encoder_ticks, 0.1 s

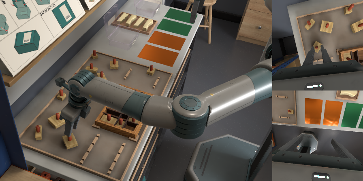R joints 106 45 -84 122 -72 98 -101, 482 -201 261, 0 0 -100, 0 -100 0, 128. L joints 87 61 -91 67 89 -72 6, 707 598 86, 24 -1 -97, -1 -100 0, 29. Torso joints 639. Base. Camera 251 1202 953, 25 -70 -66, -91 -40 8
3248,2564,1088,3438,1230,3164,895,128,3042,2747,1009,2814,3061,1228,2114,29,639,0,0,2048

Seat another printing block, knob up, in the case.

3248,2564,1088,3438,1231,3164,895,128,3032,2745,1011,2801,3055,1245,2108,29,639,0,0,2048
